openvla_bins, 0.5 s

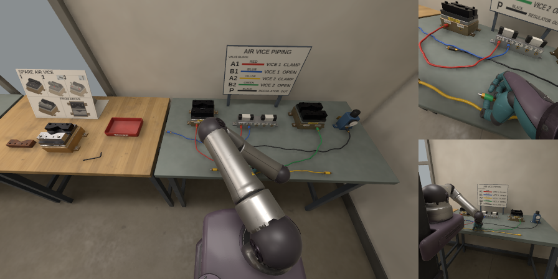R 209 154 908, -39 52 76, 9 -80 59, 10, tips 18 29 106, 18 65 108, 7 44 74, -10 40 66, -22 39 60. Base. Head 2 54. Camera 822, 0 -59 -81

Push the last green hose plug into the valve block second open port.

128 128 128 128 128 128 11 128 125 128 129 123 128 128 128 128 128 128 128 128 128 128 128 128 128 128 128
